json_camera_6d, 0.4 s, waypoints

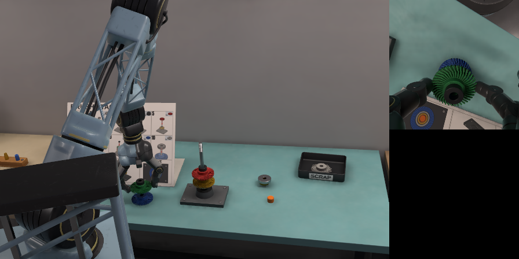R -185 189 1630, 8 88 47, -98 17 -14, 66, tips 0 -46 175, 30 108 170, 0 44 178, -30 109 169. Camera 975, -8 -88 -47
{"arm": {"position": [-0.185, 0.189, 1.630], "rotation": [0.200, 0.447, -0.872, -0.976, 0.167, -0.138], "gripper": 0.066, "thumb": [0.000, -0.046, 0.175], "index": [0.030, 0.108, 0.170], "middle": [0.000, 0.044, 0.178], "ring": [-0.030, 0.109, 0.169]}}

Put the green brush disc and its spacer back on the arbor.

{"arm": {"position": [-0.149, 0.105, 1.584], "rotation": [0.200, 0.445, -0.873, -0.976, 0.165, -0.139], "gripper": 0.052, "thumb": [0.000, -0.030, 0.173], "index": [0.030, 0.099, 0.175], "middle": [0.000, 0.020, 0.173], "ring": [-0.030, 0.097, 0.175]}}
